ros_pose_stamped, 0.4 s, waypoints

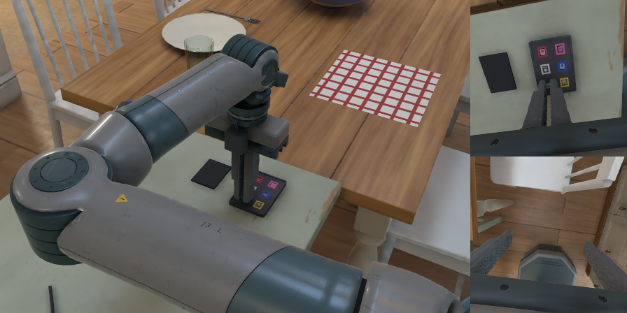R 673 80 199, 0 0 -100, 0 -100 0, 128. L 396 629 23, 0 0 -100, -2 -100 0, 7. Camera -208 339 666, 68 35 -64, 47 -88 2
right_pose: {position: {x: 0.6728, y: 0.0801, z: 0.1988}, orientation: {x: 1.000, y: 0.000, z: -0.001, w: 0.001}}
right_gripper: {position: 0.1280}
left_pose: {position: {x: 0.3958, y: 0.6289, z: 0.0230}, orientation: {x: 1.000, y: -0.009, z: 0.000, w: 0.002}}
left_gripper: {position: 0.0069}

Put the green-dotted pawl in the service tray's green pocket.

right_pose: {position: {x: 0.6729, y: 0.0803, z: 0.1986}, orientation: {x: 1.000, y: 0.000, z: 0.000, w: 0.001}}
left_pose: {position: {x: 0.3953, y: 0.6289, z: 0.0172}, orientation: {x: 1.000, y: -0.009, z: 0.000, w: 0.002}}
left_gripper: {position: 0.0000}
